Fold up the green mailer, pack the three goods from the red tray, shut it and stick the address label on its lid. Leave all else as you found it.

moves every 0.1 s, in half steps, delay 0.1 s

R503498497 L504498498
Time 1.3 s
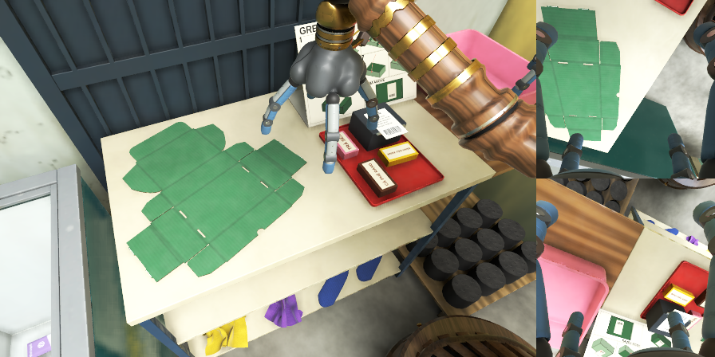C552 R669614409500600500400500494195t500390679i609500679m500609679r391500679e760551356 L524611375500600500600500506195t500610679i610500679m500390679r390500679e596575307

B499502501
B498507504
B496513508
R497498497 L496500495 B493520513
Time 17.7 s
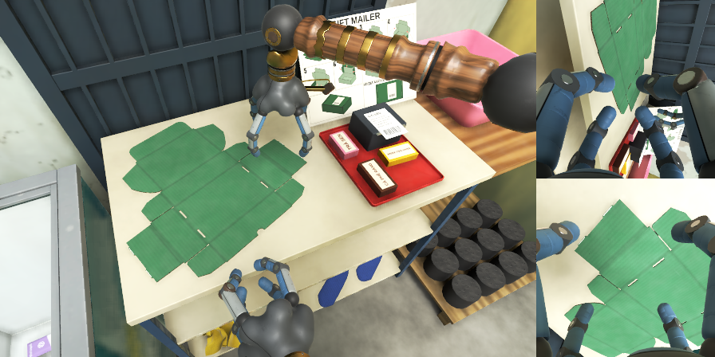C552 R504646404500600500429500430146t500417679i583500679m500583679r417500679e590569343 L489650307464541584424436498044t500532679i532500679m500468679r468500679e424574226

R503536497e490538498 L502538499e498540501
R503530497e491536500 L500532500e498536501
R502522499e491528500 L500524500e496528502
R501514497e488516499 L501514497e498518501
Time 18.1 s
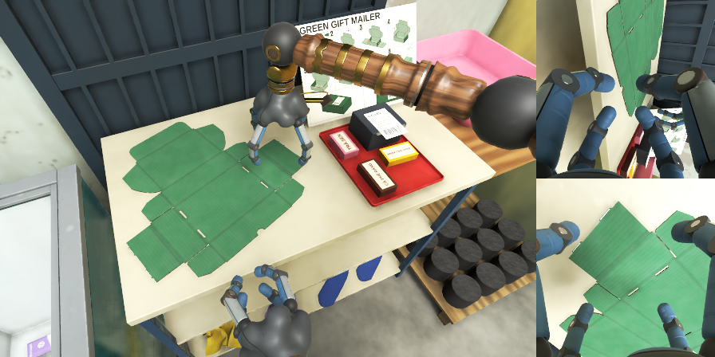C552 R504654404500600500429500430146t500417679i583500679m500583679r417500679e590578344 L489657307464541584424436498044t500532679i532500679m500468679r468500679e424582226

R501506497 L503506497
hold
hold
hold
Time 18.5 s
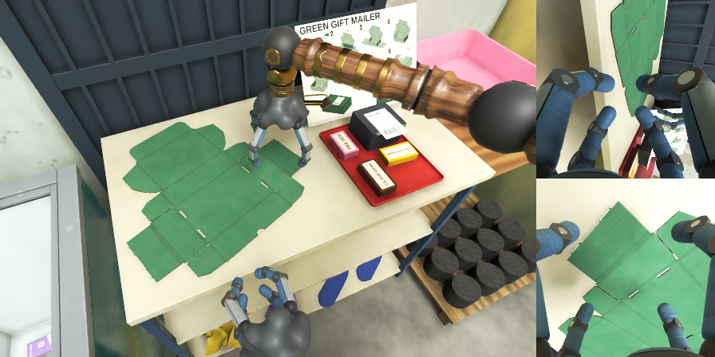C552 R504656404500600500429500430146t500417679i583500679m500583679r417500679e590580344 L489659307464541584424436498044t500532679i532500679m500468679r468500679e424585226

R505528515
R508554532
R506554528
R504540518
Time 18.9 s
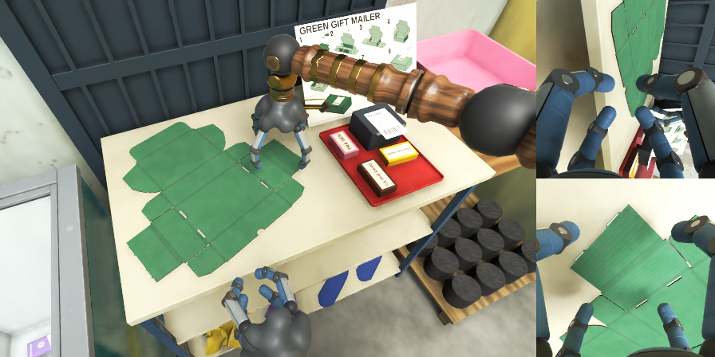C552 R505663409500600499429500430147t500417679i583500679m500583679r417500679e586580343 L489659307464541584424436498044t500532679i532500679m500468679r468500679e424585226

R503530507
R505526502
R504524498
R503522497
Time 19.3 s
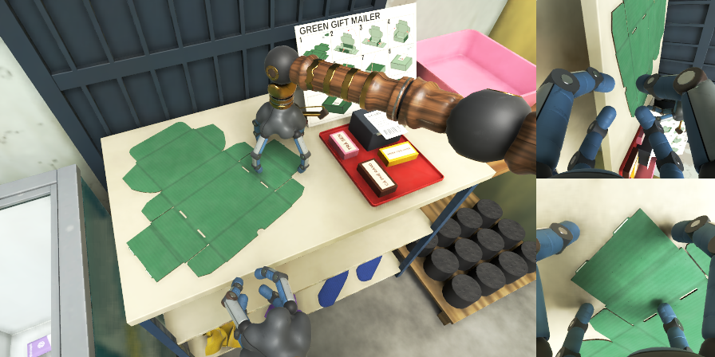C552 R505671411500600499429500430147t500417679i583500679m500583679r417500679e581581340 L489659307464541584424436498044t500532679i532500679m500468679r468500679e424585226

R501512497
R503510497502502499500
hold
hold
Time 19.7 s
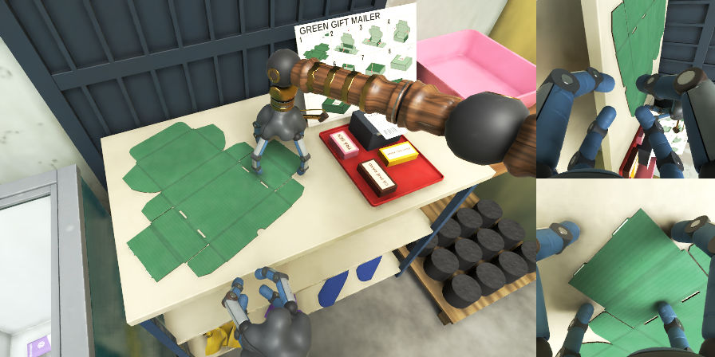C552 R505672411498600499429498430146t500417679i583500679m501582679r417500679e580582340 L489659307464541584424436498044t500532679i532500679m500468679r468500679e424585226

Rt500505500i498500500m499497501r502500500
Rt500511500i493500500m499491501r508500500
Rt500514500i489500500m499487501r511500500
Rt500510500i489500500r511500500
Rt500506500i489500500m499488501r511500500
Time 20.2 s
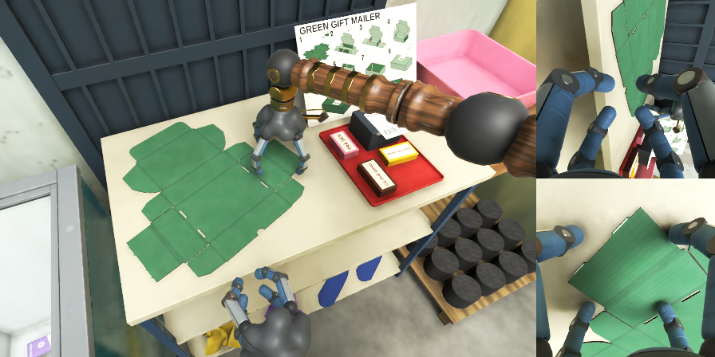C552 R505672411498600499429498430139t500422679i579500679m501581679r421500679e580582340 L489659307464541584424436498044t500532679i532500679m500468679r468500679e424585226

Rt500503500i488500500m499488500r512500500
Rt500508500i489500500m499488500r505500500
Rt500504500i495500500m499488500r505500500
Rt500505500i500500499m499488500r500499500
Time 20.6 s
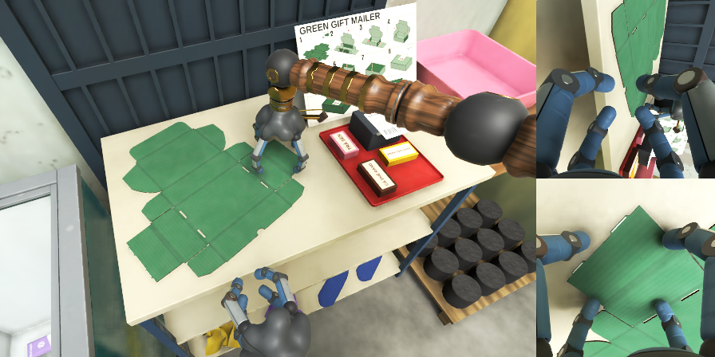C552 R504672410499600499429498430122t500432679i571500679m501574679r432500679e579582340 L489659307464541584423436498044t500532679i532500679m500468679r468500679e424585226

Rt500501499i497500499m499497500r503500499
Rt500504499i492500499m499492500r508500499
Rt500507498i486500499m499488499r513500498
Rm499486499r514500498
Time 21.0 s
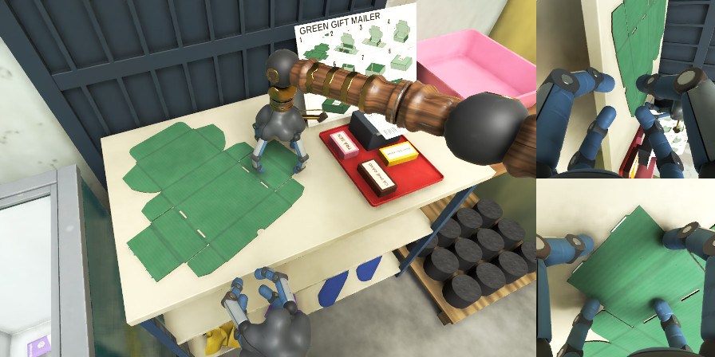C552 R504672410498600499429498430116t500437679i571500678m501573678r432500679e580582340 L489659307464541584423436498044t500532679i532500679m500468679r468500679e424585226

hold
hold
hold
hold
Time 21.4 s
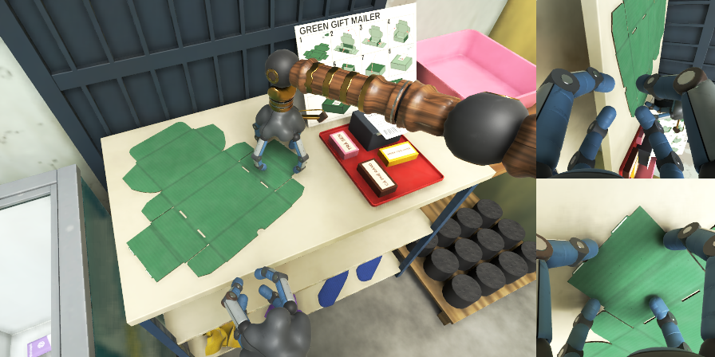C552 R504672411499600499429499430100t500443677i571501679m500562677r432501679e579582340 L489659307464541584423436498044t500532679i532500679m500468679r468500679e424585226

hold
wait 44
R519504480502504499500
R532500459502510499500
R535500446502512499500i486500499m500499501e575538505
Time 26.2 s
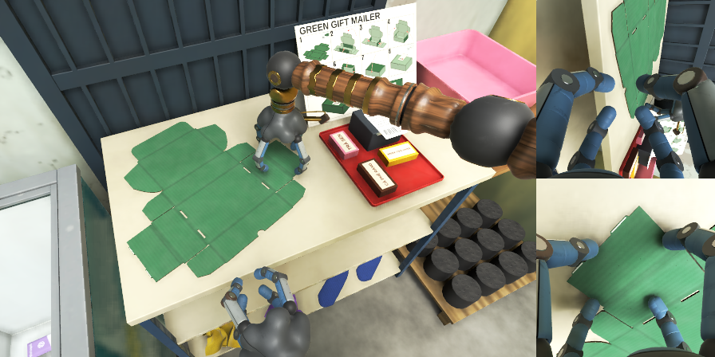C552 R507672408499600500427499432097t500443677i570500679m500560677r431500679e583584340 L489659307464541584423436499044t500532679i532500679m500468679r468500679e424585226

R533500443500512500500
R533500443497512499500
R533500443499512498500
R531500444499512498500
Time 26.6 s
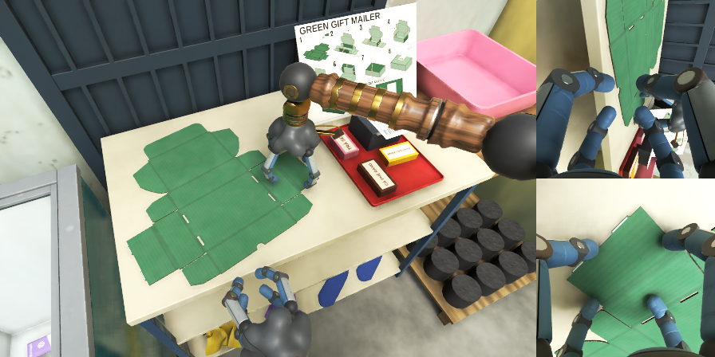C552 R514672397499600501421500439097t500443677i570501679m499559678r431499679e601592340 L489659307464541584424436499044t500532679i532500679m500468679r468500679e424585226

R532500445497512499500
R532502445497512499500t500495502i502500501m501503501r496500502e542526487
R534500445499512498500m501503501
R534500445499512498500m502504501
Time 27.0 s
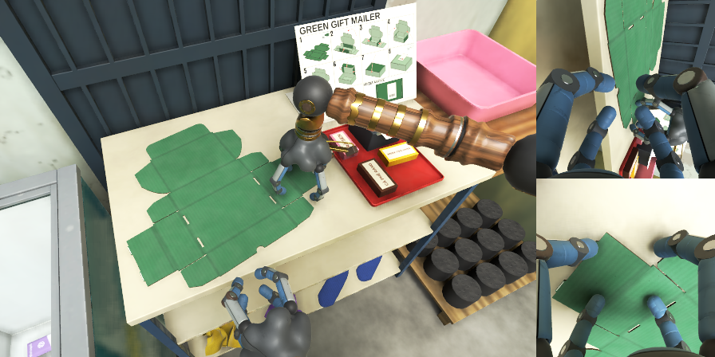C552 R520672385499600501415500447099t500441678i559500678m499560678r442500678e613600337 L489659307464541584423436499044t500532679i532500679m500468679r468500679e424585226

R532500445497512499500m502503501
R532500445497510499500
R532502445499510498500
R530504446499512498500
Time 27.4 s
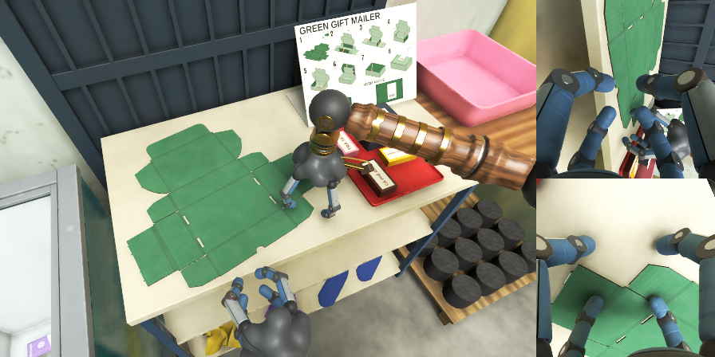C552 R527671373499600501411499455105t500438679i562500679m500563679r438500679e623608332 L489659307464541584423436499044t500532679i532500679m500468679r468500679e424585226

R527504450499512498500m501500500e524522480
R518504467
hold
hold
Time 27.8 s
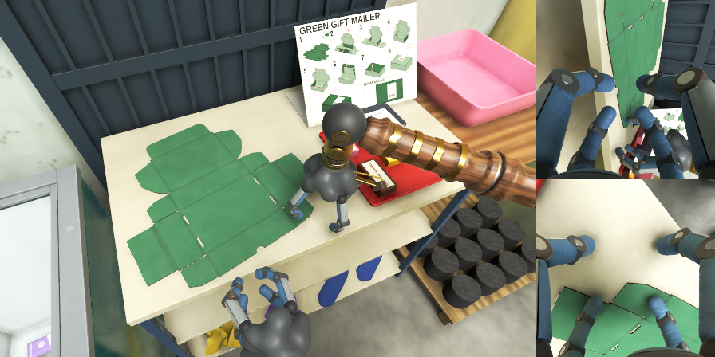C552 R532672365498600501408499461105t500438679i562500679m499563679r438500679e629613327 L489659307464541584424436498044t500532679i532500679m500468679r468500679e424585226

Rm503499501
Rt500497500i503500500m503502501r497500500
Rt500492500i508500500m503509501r492500500
Rt500487500i514500500m503517500r486500500
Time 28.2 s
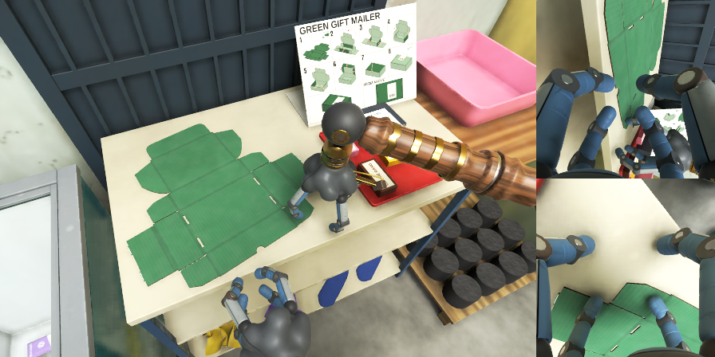C552 R531672365498600500408499461106t500437679i563500679m499562679r437500679e629613327 L489659307464541584424436498044t500532679i532500679m500468679r468500679e424585226

Rt500483500i517500500m503525500r483500500
Rt500486500i514500500m502528499r481500500
Rm501522498r482499499
Rm501514498r485499499
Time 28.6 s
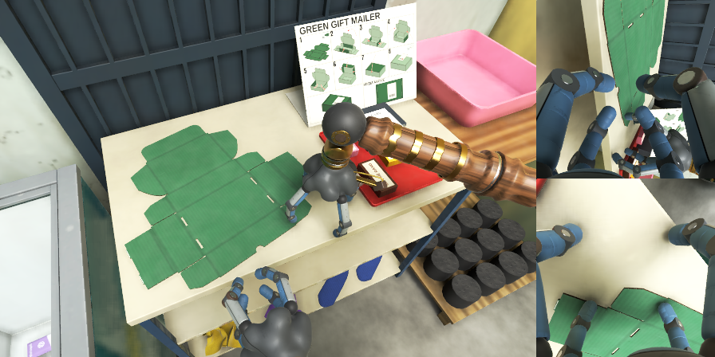C552 R532672365499600500408499461149t500419679i580500679m501587679r422500679e629613327 L489659307464541584424436498044t500532679i532500679m500468679r468500679e424585226

R502500499499500498500m500506499r489499499
R502500499i502499500m499493501r496500499
Rm498488502r502500500
Ri502499500m498487502r505501500
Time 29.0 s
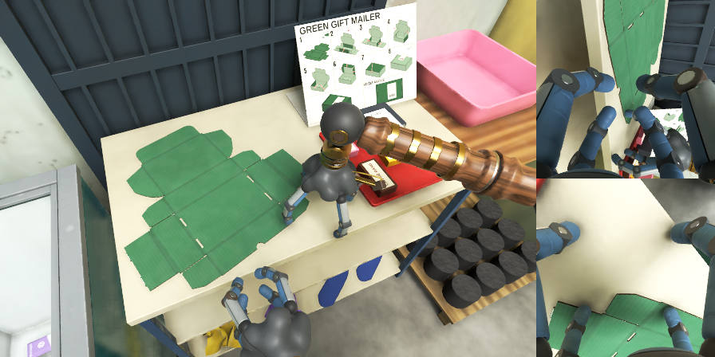C552 R532672365499600500408499461157t500417679i582500679m501594677r411499678e629613327 L489659307464541584424436498044t500532679i532500679m500468679r468500679e424585226

Ri501500500m498487502r505500501
Rm499489501
Rm499489501r503500501
Rm500491500r502500500
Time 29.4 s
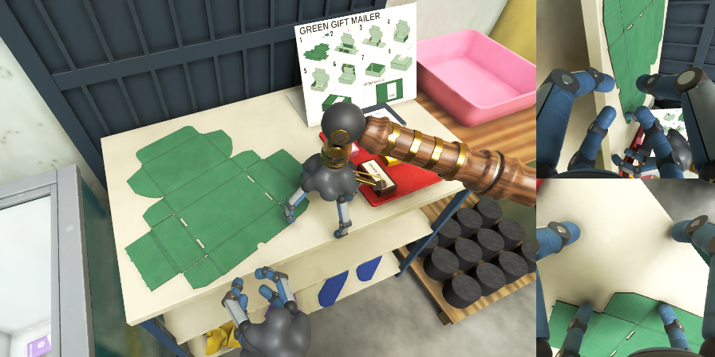C552 R531672365499600500408499461148t500417679i583500679m500585679r416500679e629613327 L489659307464541584424436498044t500532679i532500679m500468679r468500679e424585226

R501498502r501500500
R490480520501496497500m500492501
R476464540501490497500
R463470557502484499500m500503500
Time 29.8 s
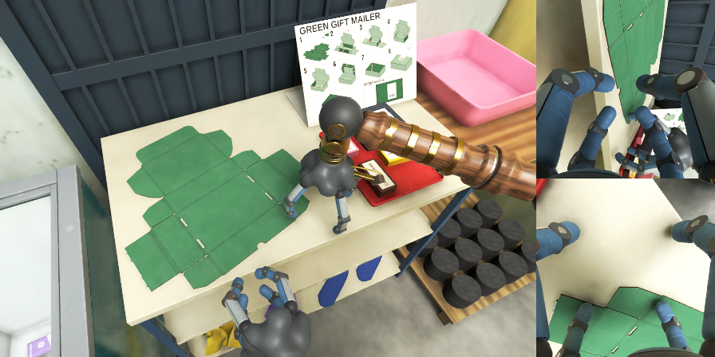C552 R530669369499600500409499459140t500417679i583500679m500577679r417500679e628611329 L489659307464541584424436498044t500532679i532500679m500468679r468500679e424585226

R454488572502482499500m500506500
R452496577502480499500
R452496577501480502500
R454494572501482502500e428448525
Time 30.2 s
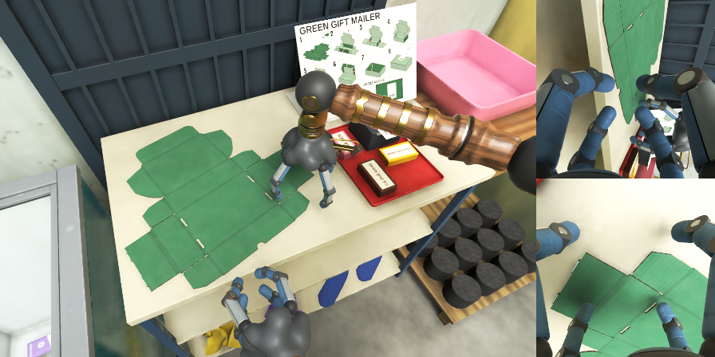C552 R521667382501600499415500448144t500417679i583500679m500581679r417500679e615601337 L489659307464541584424436498044t500532679i532500679m500468679r468500679e424585226

R460496565503484501500e430450519
R469500552503488503500e441462512
R477504537503490503500
R488512521
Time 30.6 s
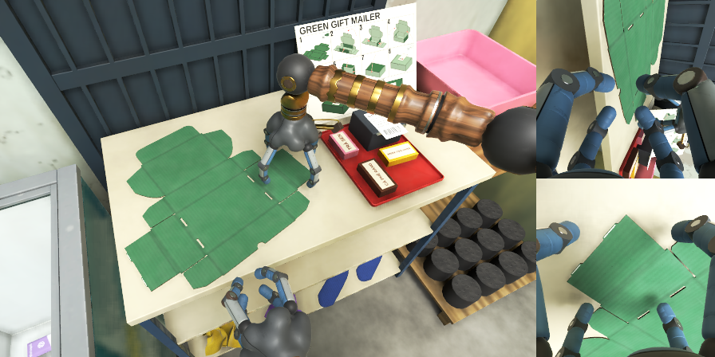C552 R512667397500600499422499437145t500417679i583500679m500582679r417500679e600590342 L489659307464541584424436498044t500532679i532500679m500468679r468500679e424585226

R497520508503498501500
R501524502
R502524499503500501500
R502514499
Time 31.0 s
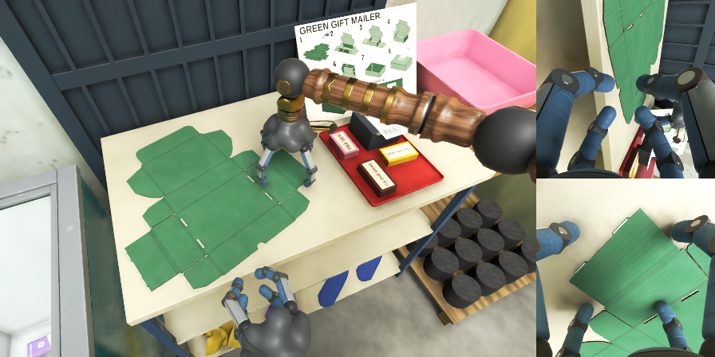C552 R510671400500600499424499435145t500417679i583500679m500582679r417500679e596589341 L489659307464541584424436498044t500532679i532500679m500468679r468500679e424585226

R503510497m500501500
hold
hold
Rt500503500i498500500m500497501r502500500
